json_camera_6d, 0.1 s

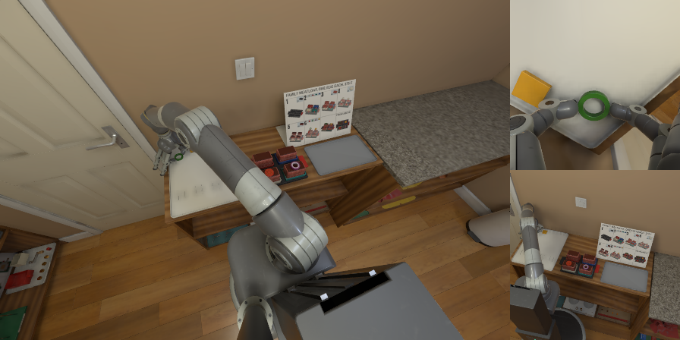R -427 -72 978, 0 55 84, -60 67 -44, 43, tips 0 -36 159, 30 124 157, 0 31 160, -30 124 157. Base. Camera 789, 0 -55 -84
{"arm": {"position": [-0.427, -0.072, 0.978], "rotation": [0.799, 0.505, -0.326, -0.601, 0.669, -0.437], "gripper": 0.043, "thumb": [0.000, -0.036, 0.159], "index": [0.030, 0.124, 0.157], "middle": [0.000, 0.031, 0.160], "ring": [-0.030, 0.124, 0.157]}, "base": [0.000, 0.000, 0.000]}

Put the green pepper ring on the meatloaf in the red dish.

{"arm": {"position": [-0.427, -0.073, 0.977], "rotation": [0.799, 0.505, -0.326, -0.601, 0.669, -0.437], "gripper": 0.027, "thumb": [0.000, -0.034, 0.159], "index": [0.030, 0.118, 0.163], "middle": [0.000, 0.028, 0.158], "ring": [-0.030, 0.118, 0.163]}, "base": [0.000, 0.000, 0.001]}
